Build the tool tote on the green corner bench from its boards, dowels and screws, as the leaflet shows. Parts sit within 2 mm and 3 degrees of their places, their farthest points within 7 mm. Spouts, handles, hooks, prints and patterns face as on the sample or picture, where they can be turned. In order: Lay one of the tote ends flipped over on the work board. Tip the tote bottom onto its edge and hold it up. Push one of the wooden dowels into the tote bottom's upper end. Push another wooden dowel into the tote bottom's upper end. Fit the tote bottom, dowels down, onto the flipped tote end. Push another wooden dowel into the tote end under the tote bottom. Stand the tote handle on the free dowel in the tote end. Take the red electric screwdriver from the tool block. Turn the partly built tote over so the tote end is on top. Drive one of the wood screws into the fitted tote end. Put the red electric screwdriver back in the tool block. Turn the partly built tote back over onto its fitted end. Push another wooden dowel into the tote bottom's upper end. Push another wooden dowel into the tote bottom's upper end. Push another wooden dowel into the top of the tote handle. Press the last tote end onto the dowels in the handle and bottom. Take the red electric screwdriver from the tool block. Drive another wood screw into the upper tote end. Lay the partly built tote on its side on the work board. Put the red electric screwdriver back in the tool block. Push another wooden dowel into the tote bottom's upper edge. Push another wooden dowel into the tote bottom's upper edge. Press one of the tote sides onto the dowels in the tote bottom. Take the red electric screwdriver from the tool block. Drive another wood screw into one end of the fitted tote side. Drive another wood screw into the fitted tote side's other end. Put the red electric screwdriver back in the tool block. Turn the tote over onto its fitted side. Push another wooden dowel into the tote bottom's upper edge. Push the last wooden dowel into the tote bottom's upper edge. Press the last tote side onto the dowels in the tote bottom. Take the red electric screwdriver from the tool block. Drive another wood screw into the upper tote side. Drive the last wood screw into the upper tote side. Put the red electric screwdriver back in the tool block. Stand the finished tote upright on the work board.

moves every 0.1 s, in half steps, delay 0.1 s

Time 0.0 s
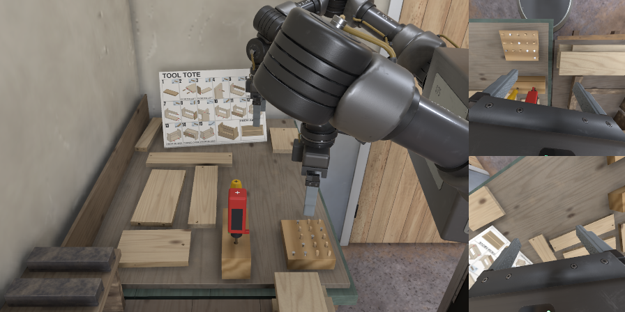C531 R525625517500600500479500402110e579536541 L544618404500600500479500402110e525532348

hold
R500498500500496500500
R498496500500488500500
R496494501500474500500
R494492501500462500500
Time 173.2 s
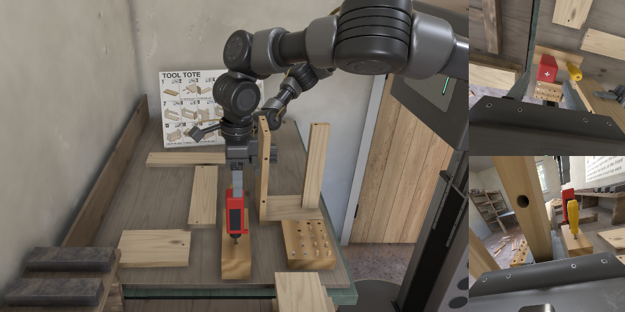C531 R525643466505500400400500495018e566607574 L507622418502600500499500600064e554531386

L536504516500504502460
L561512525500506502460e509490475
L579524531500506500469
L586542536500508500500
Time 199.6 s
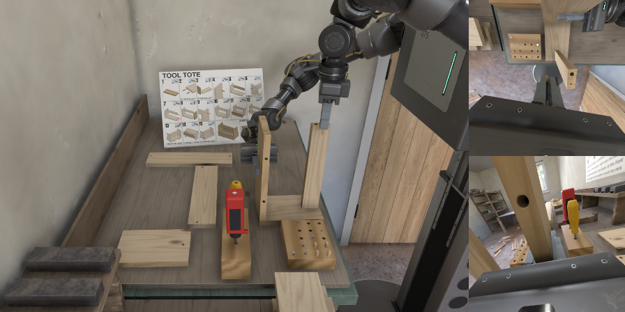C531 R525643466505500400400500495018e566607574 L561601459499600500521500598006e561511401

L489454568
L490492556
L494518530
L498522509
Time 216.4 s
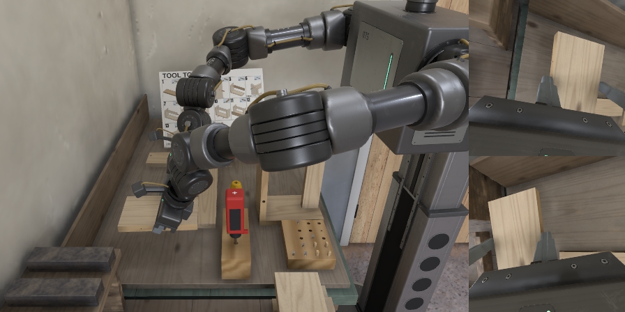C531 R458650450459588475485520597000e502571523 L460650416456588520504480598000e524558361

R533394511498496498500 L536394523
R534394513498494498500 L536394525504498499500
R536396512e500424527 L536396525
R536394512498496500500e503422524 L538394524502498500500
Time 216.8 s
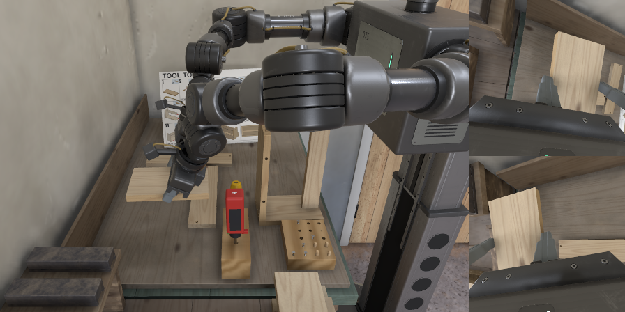C531 R463632453460588474483521596000e501558530 L466632419456588519502479598000e526543358

R535392511498496500500 L538392524
R536394512498494498500e512420524 L538394524502498500500e522422505
R536396512e518408525 L538396524e526420506
R540396516498496500500e524398525 L543398527502498500500
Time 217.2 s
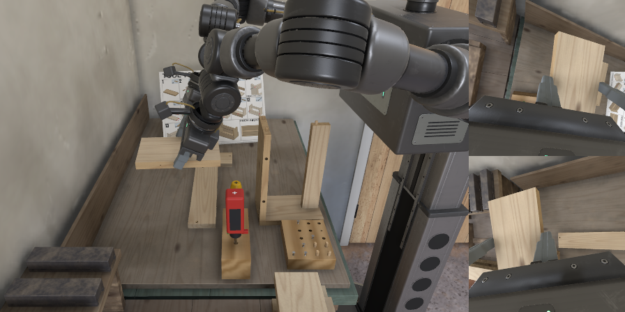C531 R471609457461588473480521596000e502542535 L474609423456588518499479598000e530528358

R554406521498496500500e529404530 L556408532
R568422528498494500500e531418538 L570420540502498502500
R582446535e534424542 L585444549502498502500
R589468541498494498500e532440542 L592466553502498500500
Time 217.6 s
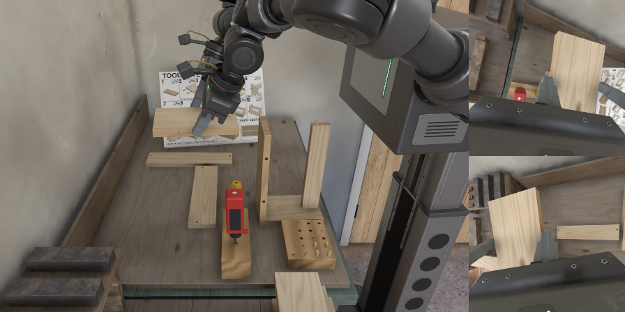C531 R482592462461588472478521595000e508523540 L486592428455588517497479598000e536513361

R594484542498494498500 L594484555502498500500
R589494539 L590494552
R573498531 L573498543502500500500
R551498519498496498500 L552498531
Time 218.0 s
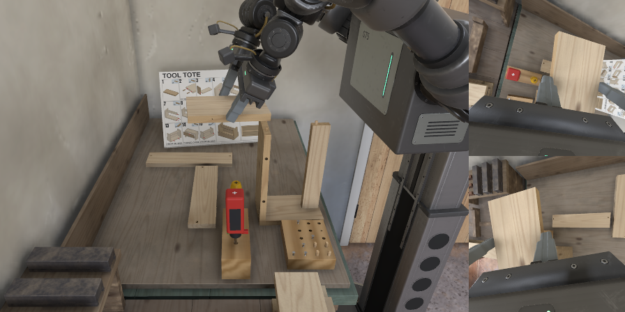C531 R499589471461588471476521595000e513514548 L504589437455588516495479598000e537504369

R530498508 L529500518
L510500510
hold
hold
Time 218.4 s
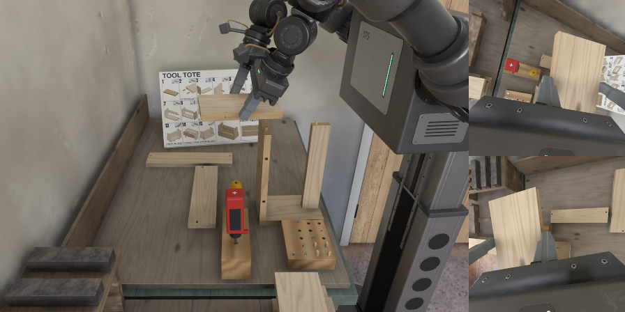C531 R504589474462588471476521595000e514512550 L509589440455588516494479598000e537501374

hold
L501496506
hold
B499500499
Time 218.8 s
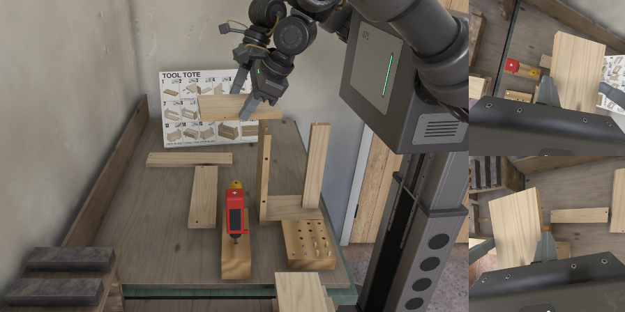C531 R504589474462588471476521595000e514512550 L509589440455588516494479598000e537501374

B497500499
B496500499
B495500498
B493500497
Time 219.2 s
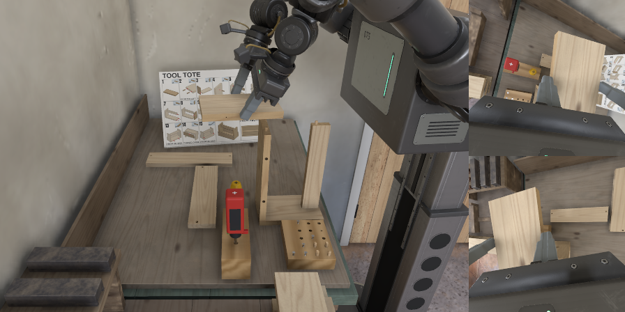C531 R505589474462588471476521595000e516512550 L510589440456588516495479598000e538501374

B492500497
B491500497
B491500496
B490500496
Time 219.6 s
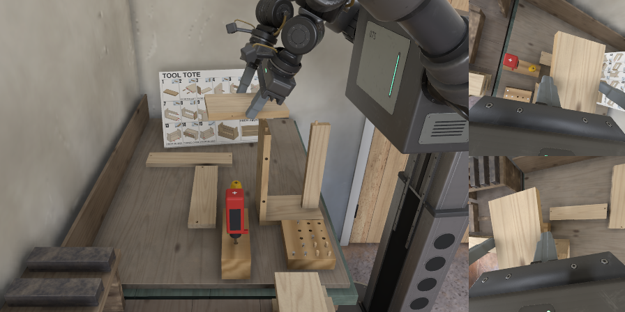C531 R509589475462588471477521595000e520512551 L514589442456588517496479598000e541501375

B490500496
B490500496
B490500496
B490500496
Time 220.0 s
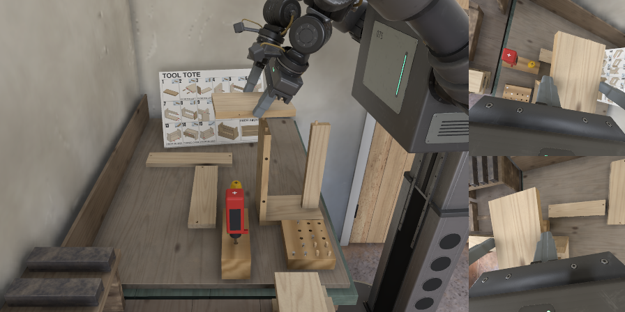C531 R513589477462588472478521595000e525512553 L517589443456588517497479598000e544501377

B491500497
B491500497
B492500497
B493500497
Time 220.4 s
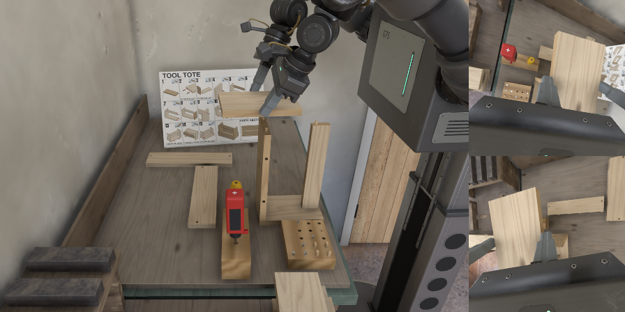C531 R518589479461588472479521595000e530512554 L522589445456588518498479598000e547501378

B494500498
B495500499
B497500499
hold
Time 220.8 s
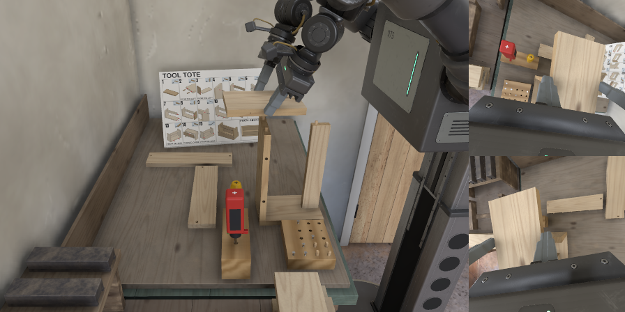C531 R520589480461588472479521596000e533512555 L524589446456588518498479598000e550501379

B499500500
hold
B498500499
B496500499
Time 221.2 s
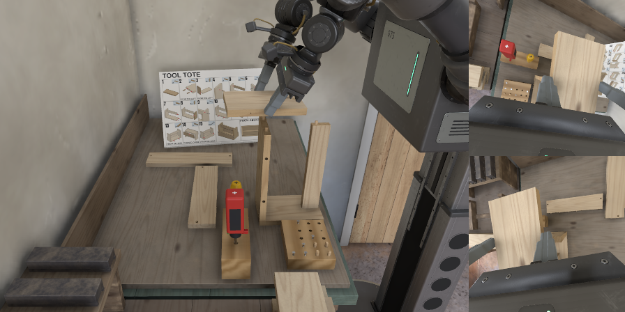C531 R520589480461588472479521596000e534512555 L524589446456588518499479598000e550501379

B494500498
B493500497
B492500497
B492500497
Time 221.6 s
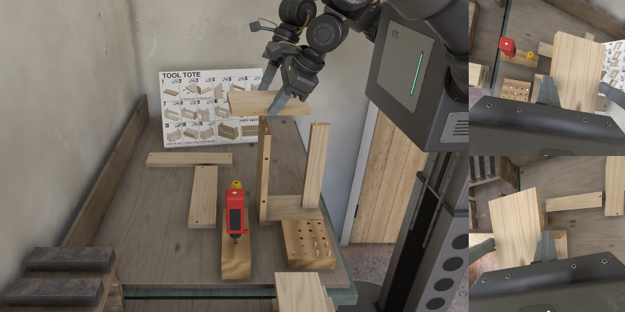C531 R523589481461588473480521596000e537512556 L527589447456588518499479598000e552501380

B491500496
B490500496
B490500496
B490500496
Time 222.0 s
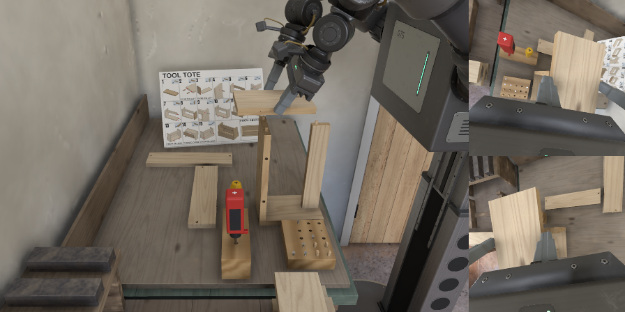C531 R527589482461588473481521596000e542512557 L531589448456588519500479598000e555501381

B490500496
B490500497
B491500497
B491500497
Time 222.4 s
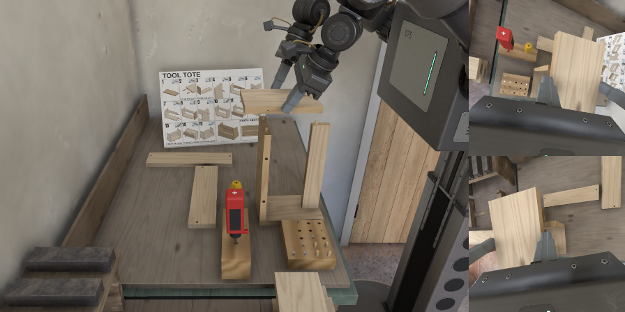C531 R532589484460588473482521596000e547512559 L535589449457588519501479598000e558501382

B492500497
B493500497
B494500498
B496500499
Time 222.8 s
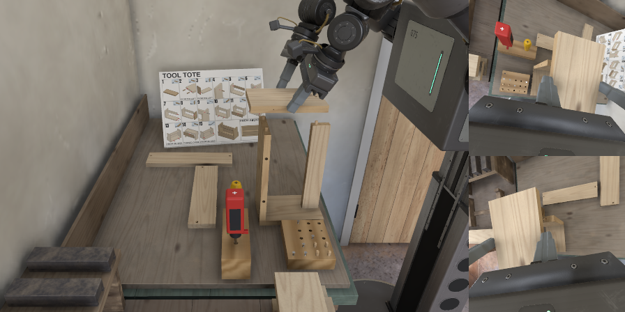C531 R536589485460588474483521596000e551512560 L538589451457588520502479598000e561501383

B497500499
hold
hold
B498500500
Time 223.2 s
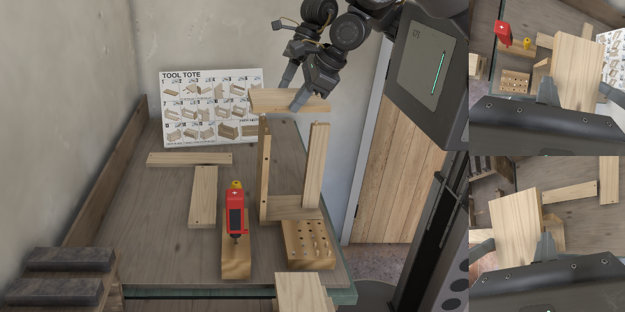C531 R537589485460588474483521596000e553512560 L539589451457588520502479598000e562501383

B496500499
B494500498
B492500497
B491500496
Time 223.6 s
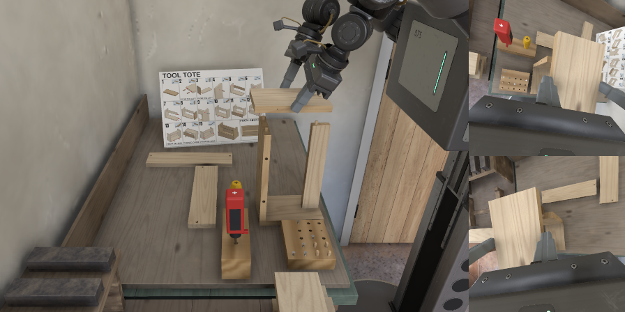C531 R539589486460588474484521596000e555512560 L541589451457588520503479598000e563501383

B490500496
B490500496
B491500496
B493500497
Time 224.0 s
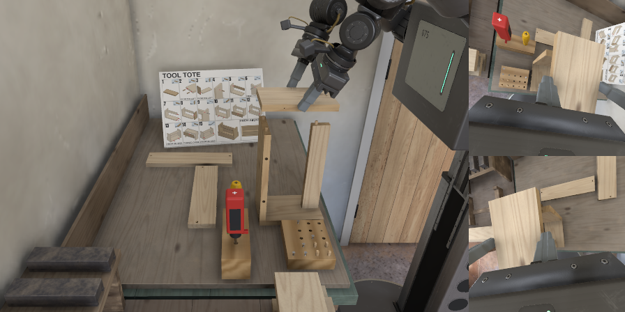C531 R543589487460588474485521597000e560512562 L545589453457588520504479598000e567501385

B494500498
B495500499
hold
hold
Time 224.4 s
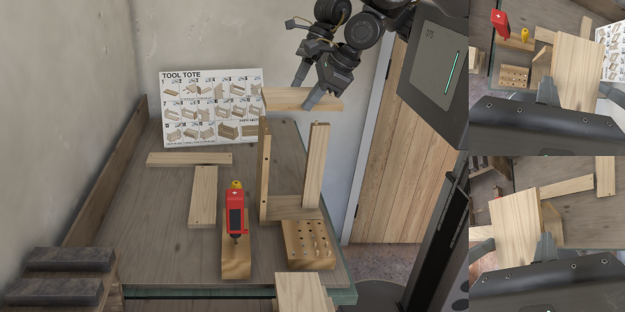C531 R546589488459588475485521597000e564512562 L548589454457588521505479598000e569501385

hold
hold
hold
hold
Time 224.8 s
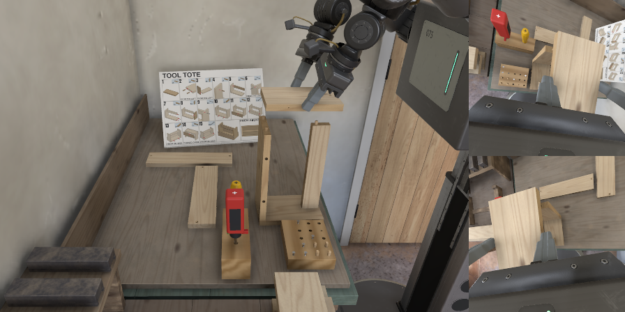C531 R546589488460588475485521597000e564512562 L547589453457588521504479598000e569501385

R501510496 L501510506
R499526494 L501526506502500500500
R499540494 L499540506
R499544494498498498500 L497544507
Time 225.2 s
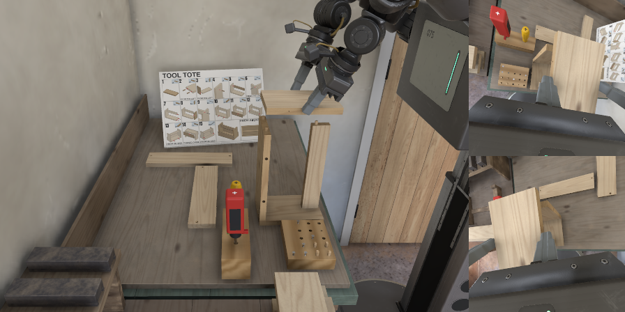C531 R546593488459588475485521597000e563514562 L548593453457588520504479598000e568503386

R499540494 L499540506
R501532494 L501532506
R505520495 L503518505
R505506495 L503506505
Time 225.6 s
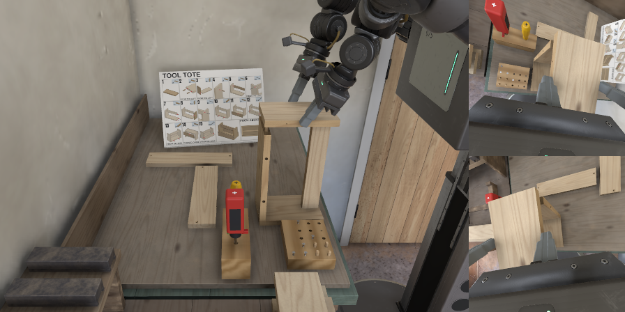C531 R545600488460588475485521597000e559520561 L547601454458588520504480598000e563509388

hold
hold
hold
R501504494498500498500 L501504506502502498500
R501510496 L501510506
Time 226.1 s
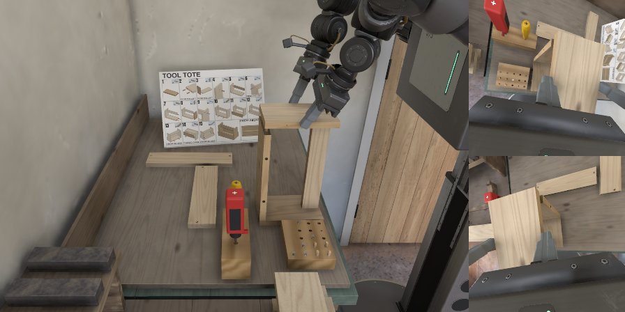C531 R545601488460588475485521597000e559521561 L547601453458588520504480598000e563510389

R501512496498498498500 L499512506
R501510496498498498500 L499510506
R501508496 L501508506502500500500
R503506493 L501506506
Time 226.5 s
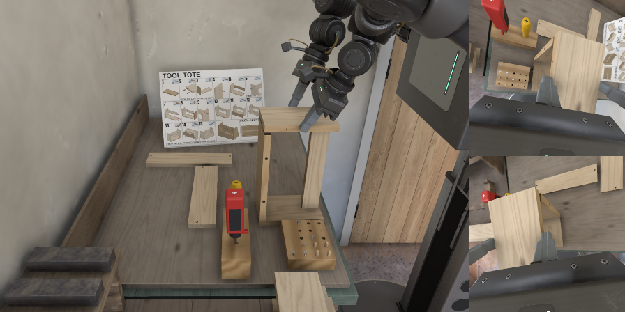C531 R545604488462589475485521597000e558523561 L547604454459589520504480598000e561512389

R501506494 L501506506
hold
hold
R501504504 L502504498
R500500510 L502502489
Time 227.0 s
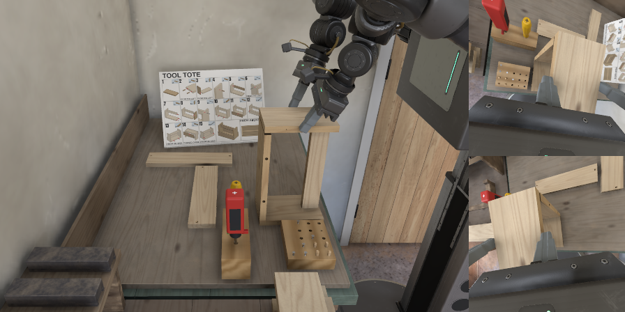C531 R545604488461589474486522597000e558524561 L547604454458589520503480598000e561512389

R499486515 L501486485
R500468510 L502468489
R502460508 L503458493e522468481
R501462504 L501462496e521472483
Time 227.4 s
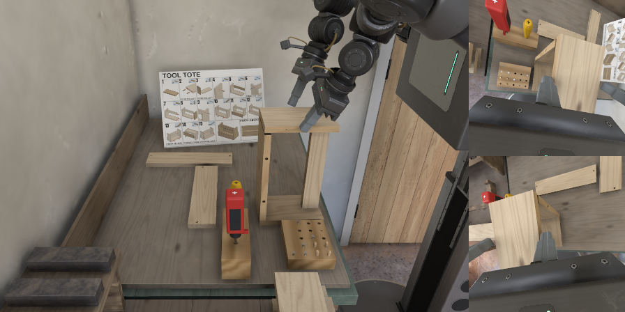C531 R545601490462589474485522596000e559523564 L547601452459589521504479598000e563511386

R490478494501500494500 L491478504501500494500e511488485
R478494482501500487500 L476496514501500487500
R462508470501500479500 L459508526501500479500
R454510461503500475500e483512471 L450510532502500473500
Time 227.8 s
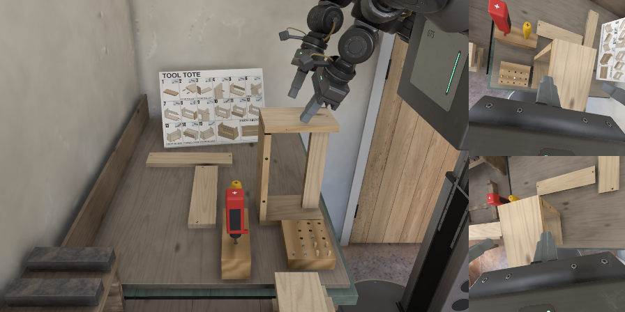C531 R544596489465590474486523596000e561520565 L546596452462590521503478598000e565508383

R460508466503500477500e486506464 L455508529503500477500
R472506476500500484500 L470506521502500483500
R489512486500500490500 L489512513
R499520496 L497520507
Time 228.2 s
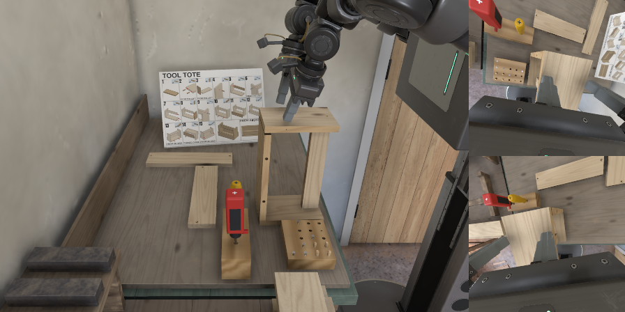C531 R535598482480595475489523597000e558522559 L537598458477595522499477597000e561514385

R502526502 L500526502500500500500
R500528500 L500528498
R498530500 L500532498
R498536500 L500536498
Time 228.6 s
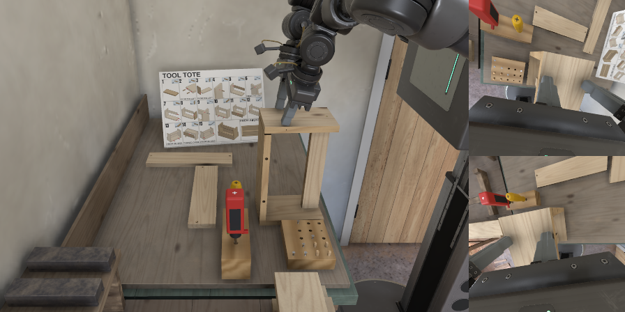C531 R535602482481595475490524597000e556525558 L537602459478595522499477597000e560517385

R498534500 L500534498
R498528500 L500528498
R498518500 L500518498
R498506500 L500508498
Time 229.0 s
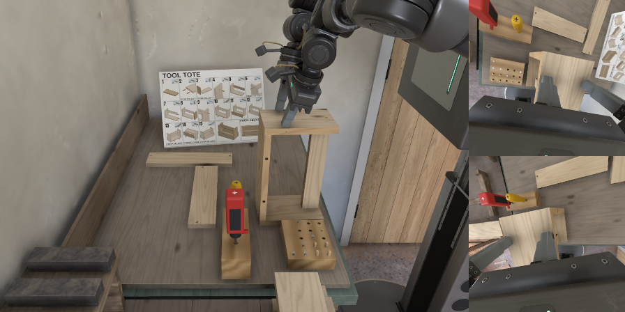C531 R535603482480595474490524597000e556527559 L537603459477594523499476597000e559518385

R498504500 L500506498
L500504498
hold
hold
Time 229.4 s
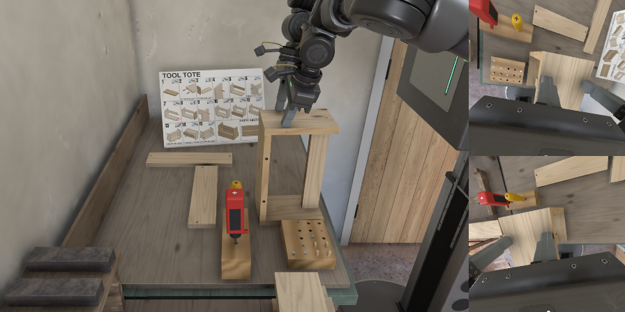C531 R535603482481595475490524597000e556526558 L537603459478595523499477597000e559518385

R498486500500500500540 L500488498500500500540
R495470503498504498540 L494474491498500498540
R485470514486512493540 L474476467495500495540e513480485
R475486526473522488534 L456492440490502490540
R465496537465530481500 L444516424487502489540
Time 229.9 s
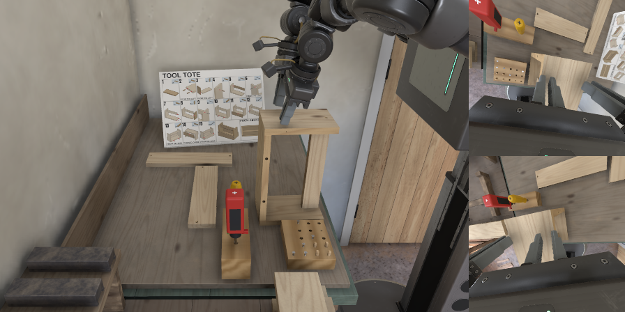C531 R534599482482595474492525596019e557525561 L536600457479595522499478597008e561515384

R458500542460532478500 L437532420487500489535
R458502540460534476500 L436542418487500487500
R463506535460534476500 L438542418487500487500
R473516525459532474500 L443540419487502489500
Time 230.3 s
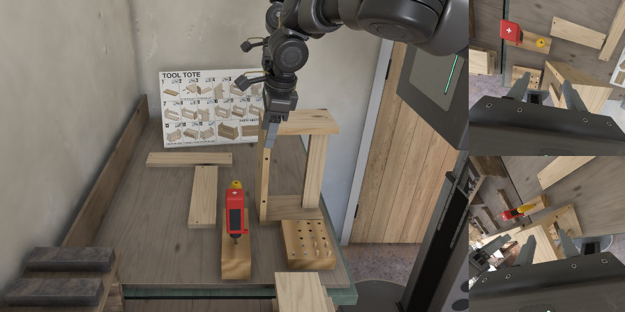C531 R527598489487588454516548587046e562537580 L524603442487598514498486599064e560518380

R483528516461530472500 L443542419487502489500
R491542506460528468500e525576546 L444544422487500489500
R496554499462526466500e522582536 L448546432488500490500e483524533
R499560496463524465500e523588528 L466546456490500494500e485524526
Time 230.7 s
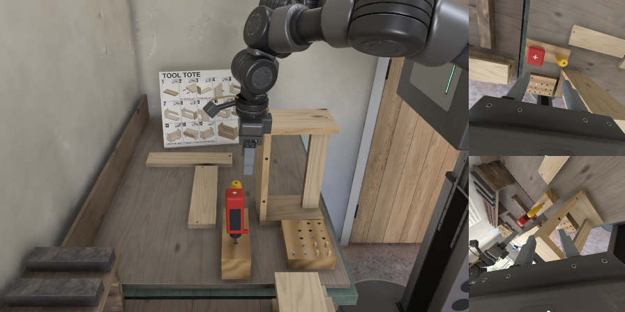C531 R522603494490572432547564561046e567551591 L511613424497600504498496600064e557524382

R503560493463522463500e523590521 L483540479
R505558495463520461500 L499526494
R505556495464518459500 L502508498
R505556495464516459500
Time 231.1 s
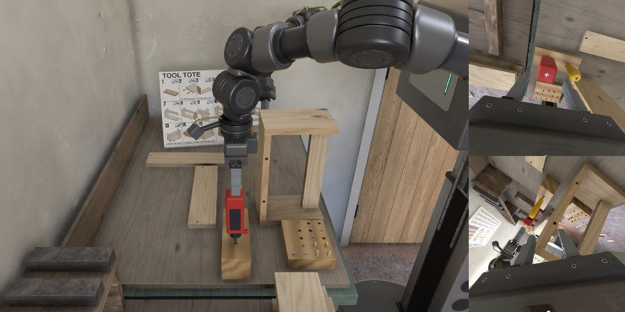C531 R522615493495555416571561535046e571569596 L506621418500600500498500600064e555529386

R503558495464512457500
R501558496465510455500
R501558496467508454500
R503558497467506454500
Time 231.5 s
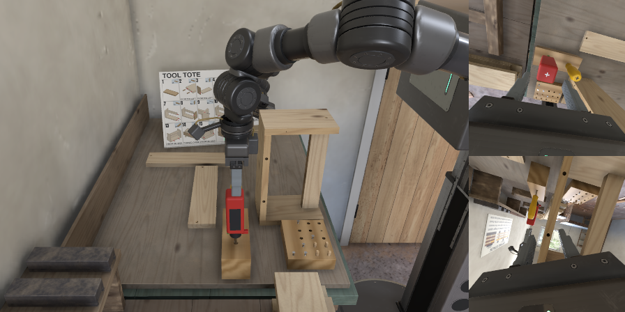C531 R523627492500533406590542515046e575586595 L506621418500600500498500600064e555529386

R503556497467502454500
R504554499470500456500
R501546496473500461500
R501534487481500471500
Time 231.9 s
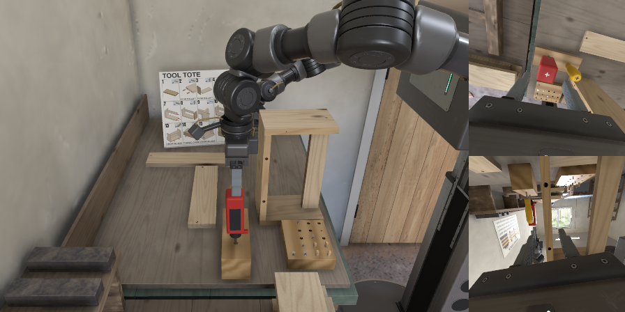C531 R523638492505510401599513506046e577601587 L506621418500600500498500600064e555529386

R501518479491500486500
R502506481497500495500
hold
hold
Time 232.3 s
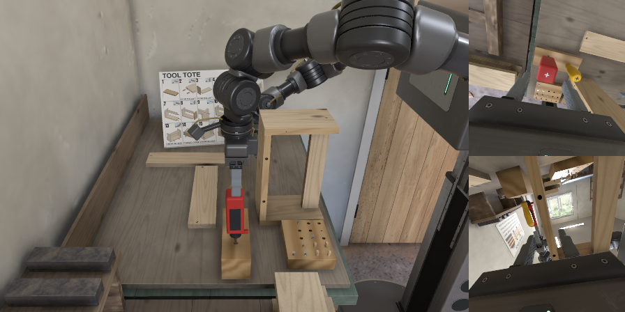C531 R523643489506500400600500506046e577607581 L506621418500600500498500600064e555529386

hold
hold
hold
R502498500
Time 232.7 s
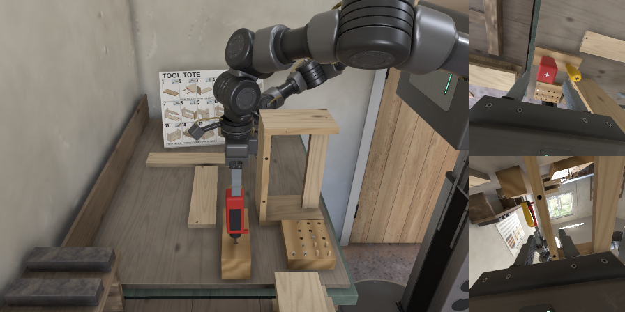C531 R523643489506500400600500506046e577608581 L506621418500600500498500600064e555529386

hold
hold
hold
R504500481
R508500461
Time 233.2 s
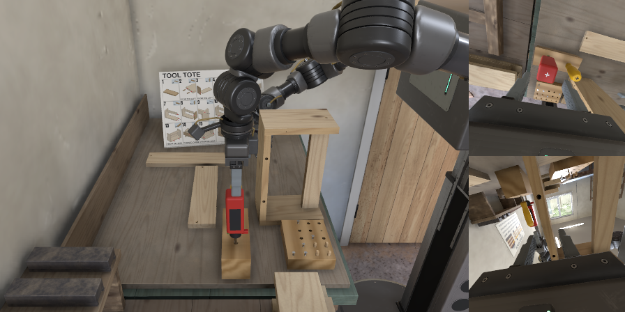C531 R524643489506500400600500506046e577607581 L506621418500600500498500600064e555529386

R508498443
R505500439
R506500435
R504500438
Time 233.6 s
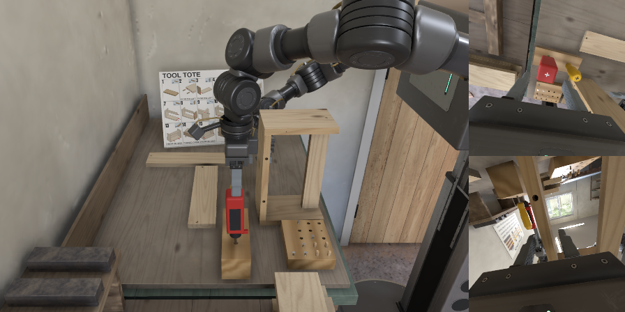C531 R525643481506500400600500506046e576610576 L506621418500600500498500600064e555529386

R503498442
R504498452
R502500471
hold
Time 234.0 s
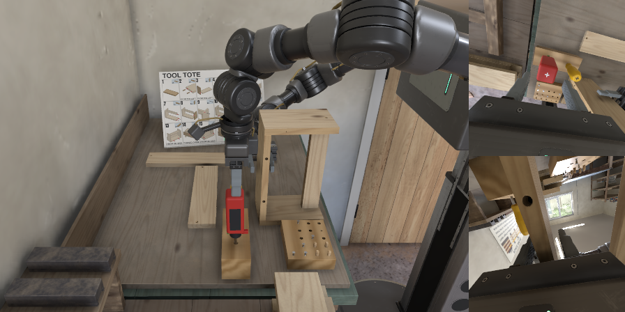C531 R525643467506500400600500506046e574612570 L506621418500600500498500600064e555529386

R500500500
hold
hold
R500500500500500500460
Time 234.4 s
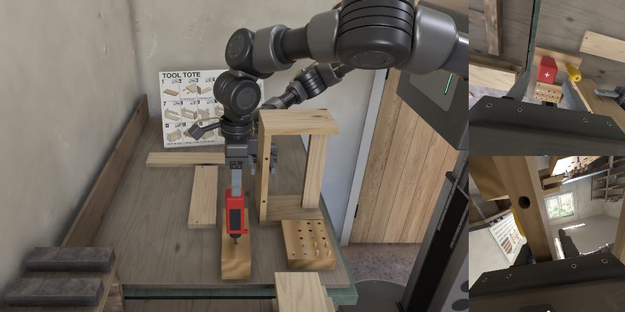C531 R525643466506500400600500506046e574613569 L506621418500600500498500600064e555529386

R500500500500500500460
R502500500500500500460
R502500500500500500460
R500500500500500500473
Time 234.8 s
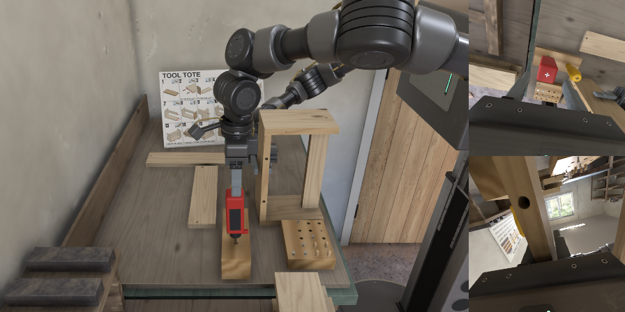C531 R525643466506500400600500506028e574613569 L506621418500600500498500600064e555529386

hold
hold
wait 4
L498520500500504500500
L498544500500508500500
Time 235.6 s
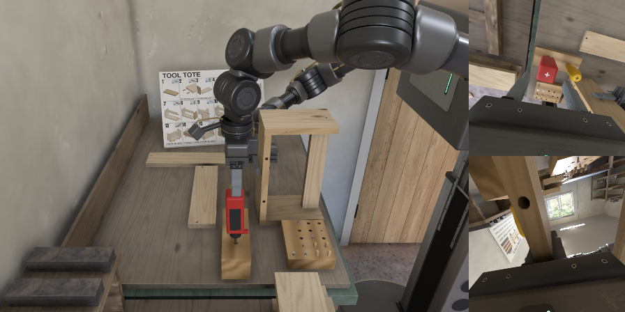C531 R525643466506500400600500506018e574613569 L506621418500600500498500600064e555529386

L498564500
L498570500e487558497
L500574500e487560499
L502574500500500500500e490556500
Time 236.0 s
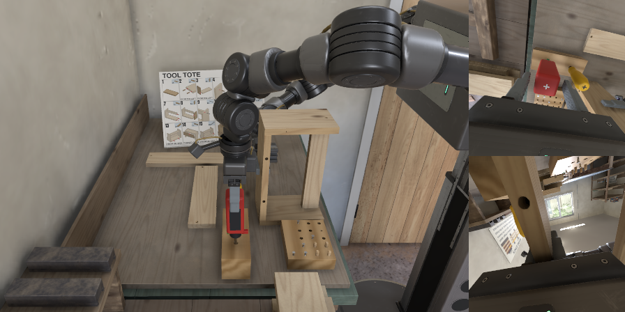C531 R525643466506500400600500506018e574613569 L505634418500600500502500600064e553537386

L500564500
L500554500
L500532500
hold
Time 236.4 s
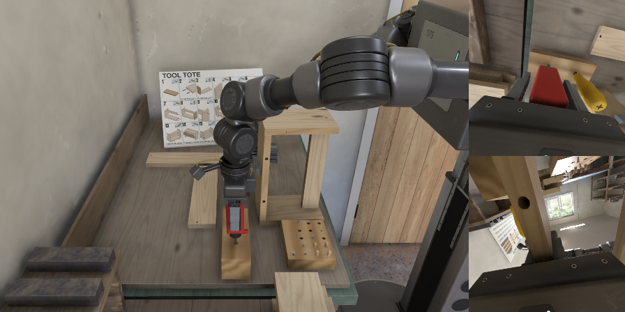C531 R525643466506500400600500506018e574613569 L506646418501600500502500600064e551547387

L500500500
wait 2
L500500500500500500460
L500500500500500500460
L500500500500500500460
